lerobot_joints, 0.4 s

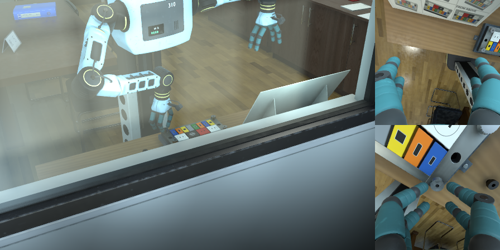R joints 50 41 -101 129 -133 84 -23, 222 -105 67, -8 -4 -100, 44 -90 0, 27, tips 18 -22 131, 19 22 131, -19 21 131, -19 -21 131. L joints 117 98 -103 133 -83 103 -54, 322 361 337, 0 0 -100, 0 -100 0, 112, tips 19 66 131, 19 -66 131, -19 -66 131, -19 66 131. Torso joints 788. Base. Camera 1537 -896 966, -71 49 -51, 59 81 -3
{"right_j1.pos": 50.4, "right_j2.pos": 41.3, "right_j3.pos": -101.1, "right_j4.pos": 128.8, "right_j5.pos": -132.5, "right_j6.pos": 84.1, "right_j7.pos": -22.9, "right_grip.pos": 24, "right_thumb_x.pos": 18.4, "right_thumb_y.pos": -21.7, "right_thumb_z.pos": 131.2, "right_index_x.pos": 18.6, "right_index_y.pos": 21.5, "right_index_z.pos": 131.4, "right_middle_x.pos": -18.6, "right_middle_y.pos": 21.1, "right_middle_z.pos": 130.8, "right_ring_x.pos": -18.6, "right_ring_y.pos": -21.3, "right_ring_z.pos": 131.0, "left_j1.pos": 117.5, "left_j2.pos": 97.7, "left_j3.pos": -102.8, "left_j4.pos": 132.6, "left_j5.pos": -82.7, "left_j6.pos": 102.9, "left_j7.pos": -53.9, "left_grip.pos": 100, "left_thumb_x.pos": 18.6, "left_thumb_y.pos": 66.1, "left_thumb_z.pos": 131.0, "left_index_x.pos": 18.6, "left_index_y.pos": -66.1, "left_index_z.pos": 131.1, "left_middle_x.pos": -18.6, "left_middle_y.pos": -66.1, "left_middle_z.pos": 131.0, "left_ring_x.pos": -18.6, "left_ring_y.pos": 66.1, "left_ring_z.pos": 131.0, "t1.pos": 788.1, "forward.pos": 0.0, "left.pos": 0.0, "turn_left.pos": 0.0}

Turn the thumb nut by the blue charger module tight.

{"right_j1.pos": 63.1, "right_j2.pos": 38.1, "right_j3.pos": -113.0, "right_j4.pos": 128.8, "right_j5.pos": -131.5, "right_j6.pos": 80.5, "right_j7.pos": -75.3, "right_grip.pos": 24, "right_thumb_x.pos": 18.3, "right_thumb_y.pos": -21.4, "right_thumb_z.pos": 131.2, "right_index_x.pos": 18.6, "right_index_y.pos": 21.3, "right_index_z.pos": 131.3, "right_middle_x.pos": -18.6, "right_middle_y.pos": 20.9, "right_middle_z.pos": 130.8, "right_ring_x.pos": -18.6, "right_ring_y.pos": -20.8, "right_ring_z.pos": 131.0, "left_j1.pos": 117.5, "left_j2.pos": 97.7, "left_j3.pos": -102.8, "left_j4.pos": 132.6, "left_j5.pos": -82.7, "left_j6.pos": 103.0, "left_j7.pos": -54.0, "left_grip.pos": 100, "left_thumb_x.pos": 18.6, "left_thumb_y.pos": 66.1, "left_thumb_z.pos": 131.0, "left_index_x.pos": 18.6, "left_index_y.pos": -66.1, "left_index_z.pos": 131.1, "left_middle_x.pos": -18.6, "left_middle_y.pos": -66.1, "left_middle_z.pos": 131.1, "left_ring_x.pos": -18.6, "left_ring_y.pos": 66.1, "left_ring_z.pos": 131.0, "t1.pos": 787.8, "forward.pos": 0.0, "left.pos": 0.0, "turn_left.pos": 0.0}
